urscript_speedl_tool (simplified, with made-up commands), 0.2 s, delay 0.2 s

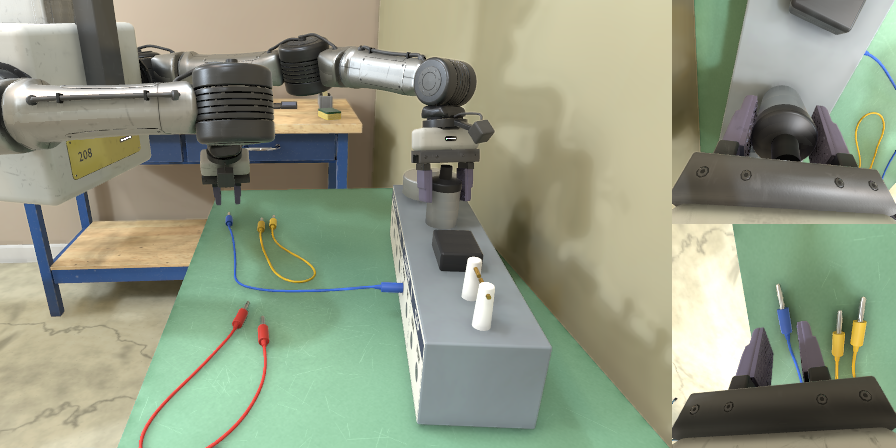R -227 362 1019, -7 94 33, 98 1 19, 29. L 178 265 766, 4 97 -26, -99 0 -14, 52. Base. Camera 1253, 1 39 92, 100 -1 0

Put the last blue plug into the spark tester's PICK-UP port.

right: speedl(in_tool([-0.032, 0.003, 0.080, -0.01, 0.03, -0.05]), a=5)
right: rq_move(177)
left: speedl(in_tool([0.000, 0.000, 0.000, 0.00, 0.00, 0.00]), a=5)
left: rq_move(141)
set_base([0.000, 0.000, 0.00])
